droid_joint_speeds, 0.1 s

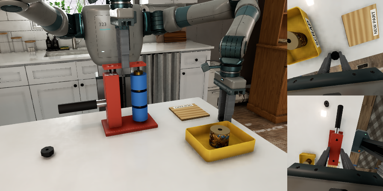R joints 107 18 -88 97 107 -95 -16, 564 -16 232, 0 0 -100, -100 -9 0, 44. L joints 107 44 -125 94 -79 66 130, 639 327 16, 0 0 -100, -100 6 0, 32. Torso joints 727. Base. Camera 1287 -101 388, -92 19 -35, 21 98 -2

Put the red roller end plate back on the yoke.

[-0.03, 0.01, -0.01, 0.03, -0.03, 0.02, 0.02, 0.74, 0.00, 0.00, 0.00, 0.00, 0.00, 0.00, 0.00, 0.99, 0.000, 0.000, 0.000, 0.00]
